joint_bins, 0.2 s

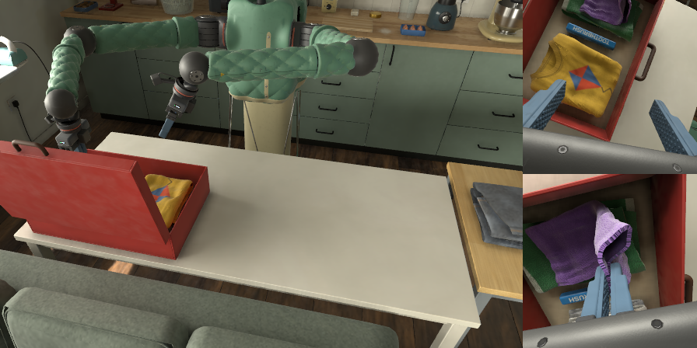R joints 100 52 -99 83 97 -92 120, 879 -431 963, -5 0 -100, -100 -1 5, 5. L joints 107 22 -95 89 113 -63 -16, 834 -130 1110, 9 -49 -87, -98 -18 0, 99. Torso joints 578. Base. Camera 1757 355 1739, -76 -16 -64, -21 98 1

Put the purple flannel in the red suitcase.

127 120 127 113 131 124 121 6 128 128 128 128 128 128 128 229 128 128 128 128
